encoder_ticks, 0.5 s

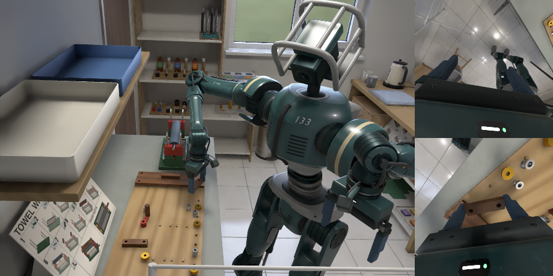R joints 85 77 -120 136 -117 67 -57, 265 -286 72, -1 1 -100, 85 52 0, 83. L joints 19 104 5 121 115 -103 33, 298 388 370, 0 0 -100, 0 -100 0, 110. Torso joints 486. Base. Camera 864 690 887, -48 -74 -47, -85 53 4
3011,2928,686,3597,720,2813,1401,83,2264,3233,2110,3428,3356,873,2419,110,486,0,0,2048

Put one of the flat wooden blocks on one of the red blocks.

3142,3207,824,3606,968,3003,1204,73,2263,3234,2110,3428,3357,873,2419,110,486,0,0,2048
